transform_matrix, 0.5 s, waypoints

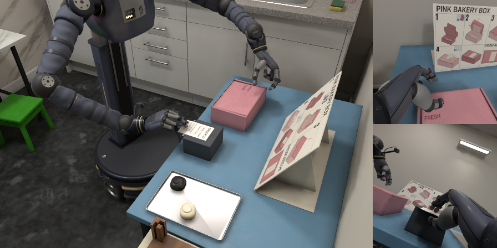R 559 -189 78, 73 53 -44, 45 11 89, 16, tips 15 30 125, 24 61 126, 7 61 126, -10 40 66, -21 39 59. L 672 176 120, 10 -60 -79, -91 -37 17, 47, tips 15 -16 124, 24 -78 126, 6 -78 125, -10 -40 66, -22 -39 59. Base. Camera 1228 -882 890, -53 56 -64, 75 67 -3
right matrix: -0.521 0.450 0.725 0.559 0.839 0.115 0.532 -0.189 0.156 0.886 -0.437 0.078; gripper: 0.016; thumb: 0.015 0.030 0.125; index: 0.024 0.061 0.126; middle: 0.007 0.061 0.126; ring: -0.010 0.040 0.066; little: -0.021 0.039 0.059
left matrix: 0.397 -0.912 0.099 0.672 -0.708 -0.373 -0.599 0.176 0.583 0.168 -0.795 0.120; gripper: 0.047; thumb: 0.015 -0.016 0.124; index: 0.024 -0.078 0.126; middle: 0.006 -0.078 0.125; ring: -0.010 -0.040 0.066; little: -0.022 -0.039 0.059
base: 0.000 0.000 0.000

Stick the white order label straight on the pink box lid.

right matrix: -0.523 0.455 0.721 0.563 0.836 0.109 0.538 -0.188 0.166 0.884 -0.437 0.078; gripper: 0.000; thumb: 0.015 0.041 0.124; index: 0.024 0.050 0.125; middle: 0.007 0.054 0.125; ring: -0.010 0.041 0.065; little: -0.021 0.039 0.058
left matrix: 0.397 -0.912 0.098 0.672 -0.708 -0.373 -0.599 0.175 0.583 0.168 -0.795 0.120; ring: -0.010 -0.040 0.065
